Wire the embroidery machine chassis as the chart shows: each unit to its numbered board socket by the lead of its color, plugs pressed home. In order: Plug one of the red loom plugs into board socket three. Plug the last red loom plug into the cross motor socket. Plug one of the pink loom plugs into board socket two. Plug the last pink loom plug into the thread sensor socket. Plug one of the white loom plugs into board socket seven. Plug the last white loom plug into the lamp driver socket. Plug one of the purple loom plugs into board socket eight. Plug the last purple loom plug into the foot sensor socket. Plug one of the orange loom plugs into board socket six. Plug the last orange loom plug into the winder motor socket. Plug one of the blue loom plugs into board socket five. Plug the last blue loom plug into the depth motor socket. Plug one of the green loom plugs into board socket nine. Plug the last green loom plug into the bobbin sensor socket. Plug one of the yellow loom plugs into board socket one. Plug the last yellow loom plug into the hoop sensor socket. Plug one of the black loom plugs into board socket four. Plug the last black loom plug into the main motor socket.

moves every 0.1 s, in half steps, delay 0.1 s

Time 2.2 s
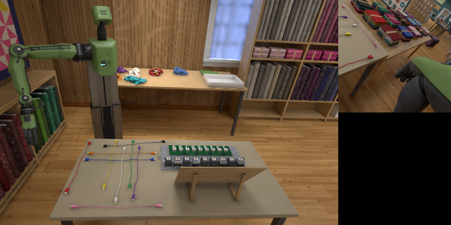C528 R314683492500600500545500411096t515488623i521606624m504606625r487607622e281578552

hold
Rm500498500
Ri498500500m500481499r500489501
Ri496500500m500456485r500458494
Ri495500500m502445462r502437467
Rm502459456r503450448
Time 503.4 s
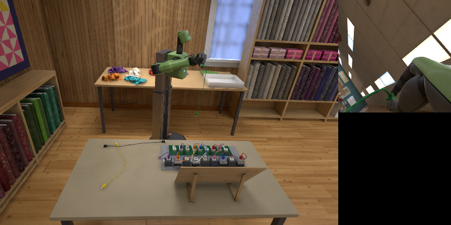C528 R559587586495528404535411472002t515535624i516559625m506545562r490543556e481617645

R500548500e501546499
R500546500e501546499
R497546500e500546500
R497544500e501546499
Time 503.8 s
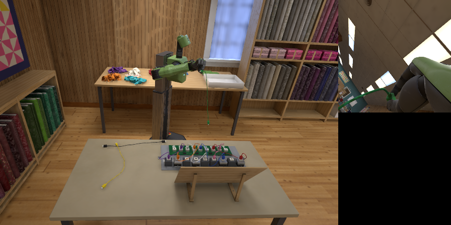C528 R559597586495528404535411472002t515535624i516559625m506545562r490543556e481627646

R499546501e501546499
R499544501e500546500
R499546501e500546500
R499546501e500546500
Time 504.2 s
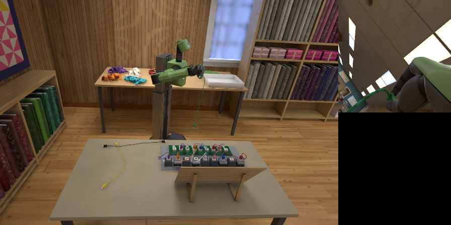C528 R559607586495528404535411472002t515535624i516559625m506545562r490543556e481637645

R499544501e500546500
R500540500e500548500
R500532500e500546500
R499524501e500532500
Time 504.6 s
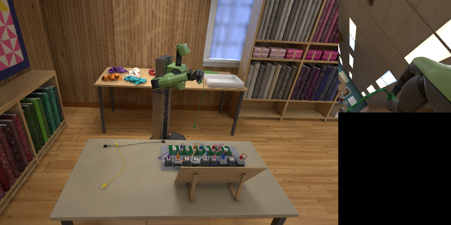C528 R559616586495528404535411472002t515535624i516559625m506545562r490543556e481647645

R499514501e500516500
hold
R501500501
hold
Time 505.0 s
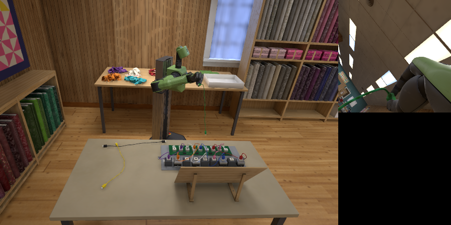C528 R559620586495528404535411473002t515535624i516559625m506545562r490543556e481652645

hold
hold
hold
hold
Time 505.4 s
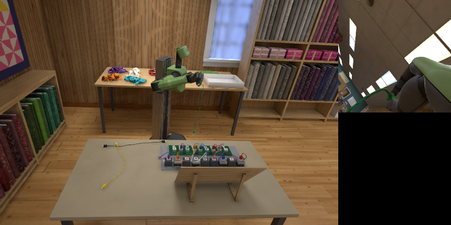C528 R559620586495528404535411473002t515535624i516559625m506545562r490543556e481652645

hold
hold
hold
hold
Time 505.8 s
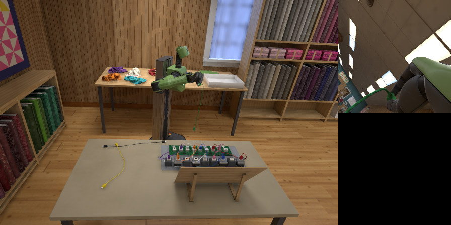C528 R559620586495528404535411473002t515535624i516559625m506545562r490543556e481652645

hold
hold
R500500535
R501502571499500499500
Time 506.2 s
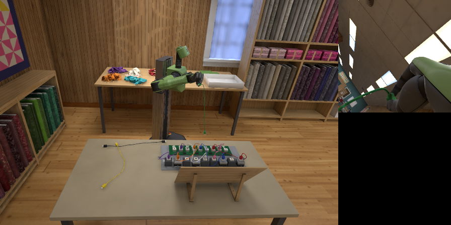C528 R559620586495528404535411473002t515535624i516559625m506545562r490543556e481652645

R500522591502502493500
R496550592507504487500
R497588558516506479500
R499620517525508474500
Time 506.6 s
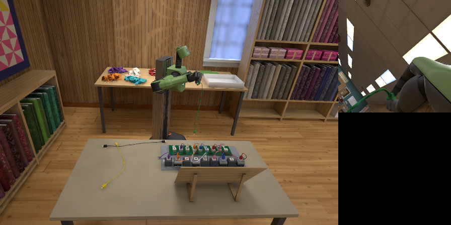C528 R559625604496529404530409471002t515535624i516559625m506545562r490543556e481652645

R502634493531508471500
R500636489531506471500
R497632491531508474500
R492628491529508473500
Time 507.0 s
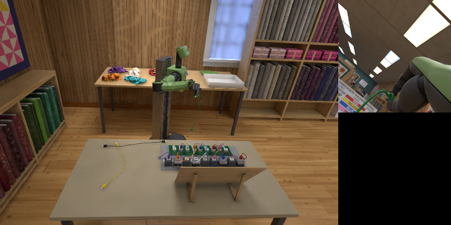C528 R559657605500550414507414450002t515535624i516559625m506545562r490543556e485656644

R482612473528516465500
R475592450525524460500
R470564433518530455500
R461540421510536455500
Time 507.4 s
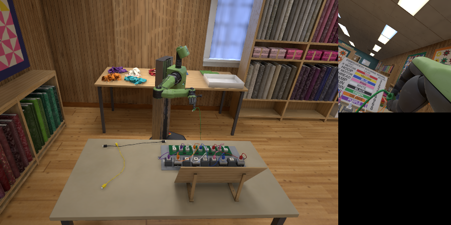C528 R556680598505565424477427436002t515535624i516559625m506545562r490543556e485671644

R456522415506538456500
R452512411503538456500
R448508409501540455500
R443508411501540458500
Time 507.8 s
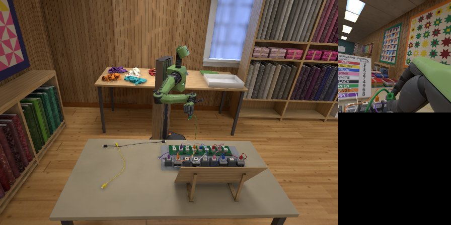C528 R547685581506567426442442443002t515535624i516559625m506545562r490543556e487679644

R436512415501540458500
R433520420501540458500
R434532427501540458500
R437546436504540458500
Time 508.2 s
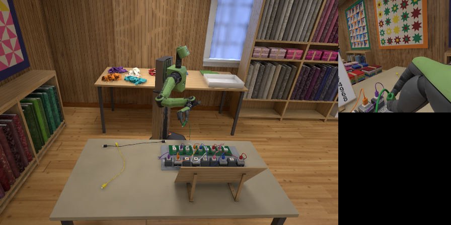C528 R534689562506567426412468464002t515535624i516559625m506545562r490543556e493686644

R442566447505540462500
R450582459505536465500
R470584476504524477500
R485574492502512490500
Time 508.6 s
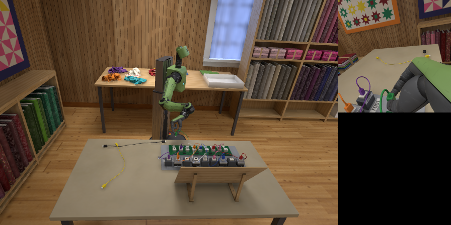C528 R522704550505569427400497491002t515535624i516559625m506545562r490543556e501691644

R492542500
R497512500
hold
hold
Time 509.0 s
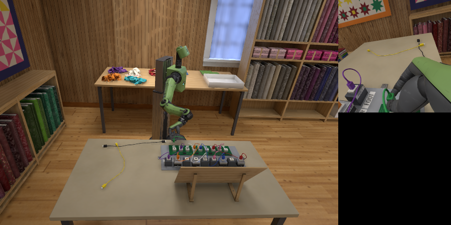C528 R520714549504569428400502496002t515535624i516559625m506545562r490543556e503694645

hold
hold
hold
R501498501
